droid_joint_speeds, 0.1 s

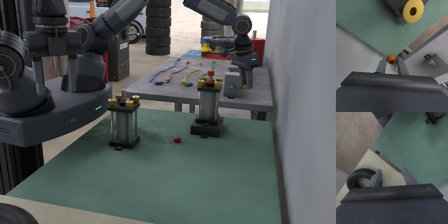R joints -38 -8 -39 120 -27 69 45, 311 -289 275, -1 0 -100, 57 82 0, 60. L joints -4 50 -31 64 -2 54 29, 624 379 169, 16 15 -98, -69 72 0, 29. Torso joints 538. Base. Camera 814 -864 473, -36 88 -33, 92 38 3

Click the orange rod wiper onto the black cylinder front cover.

[0.00, 0.00, 0.00, 0.00, 0.00, 0.00, 0.00, 0.46, -0.55, -0.69, -0.06, 0.66, -0.27, 0.11, -0.10, 1.00, 0.000, 0.000, 0.000, 0.00]
